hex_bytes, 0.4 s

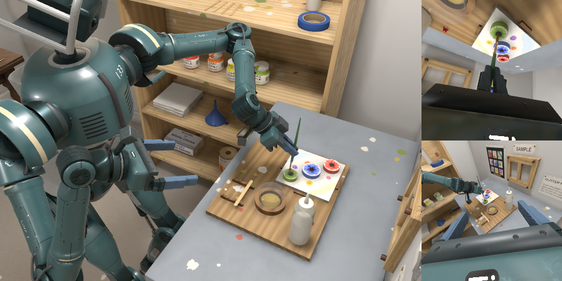R -84 555 548, 84 38 40, 44 -3 -90, 110. L 217 759 788, 69 72 -10, 15 0 99, 8. Base. Camera 1726, -2 67 74, 100 3 0

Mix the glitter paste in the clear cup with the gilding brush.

8008008008008008000007F17D580F800800800FF1800800800
